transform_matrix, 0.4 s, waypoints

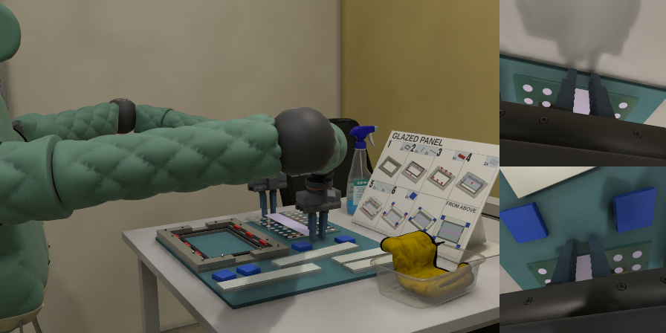R 842 82 28, -1 7 -100, -99 -14 0, 18. L 806 350 27, 1 -7 -100, 99 13 0, 18. Camera 233 -1225 476, 31 94 -18, 95 -32 -3
right matrix: 0.135 -0.991 -0.009 0.842 -0.988 -0.136 0.069 0.082 -0.070 -0.001 -0.998 0.028; gripper: 0.018
left matrix: -0.132 0.991 0.009 0.806 0.989 0.133 -0.067 0.350 -0.067 0.000 -0.998 0.027; gripper: 0.018

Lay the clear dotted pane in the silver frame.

right matrix: 0.135 -0.991 -0.008 0.841 -0.988 -0.135 0.069 0.089 -0.070 -0.001 -0.998 0.028
left matrix: -0.133 0.991 0.010 0.807 0.989 0.133 -0.067 0.344 -0.067 0.001 -0.998 0.027
